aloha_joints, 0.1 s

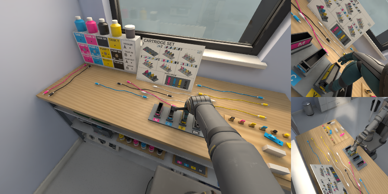R joints 27 -18 44 128 0 29 19, 420 118 71, 1 -1 -100, 100 0 1, 72, tips 13 -3 104, 21 81 106, 6 82 105. Torso joints 379. Base. Camera 14 188 552, 65 25 -72, 36 -93 0
[0.470, -0.306, 0.767, 2.234, 0.002, 0.501, 0.335, 0.89, 0.013, -0.003, 0.104, 0.021, 0.081, 0.106, 0.006, 0.082, 0.105, 0.379, 0.000, 0.000, 0.000]

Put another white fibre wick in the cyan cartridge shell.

[0.459, -0.315, 0.751, 2.223, 0.013, 0.521, 0.321, 0.89, 0.013, -0.003, 0.104, 0.021, 0.081, 0.105, 0.006, 0.082, 0.105, 0.379, 0.000, 0.000, 0.000]
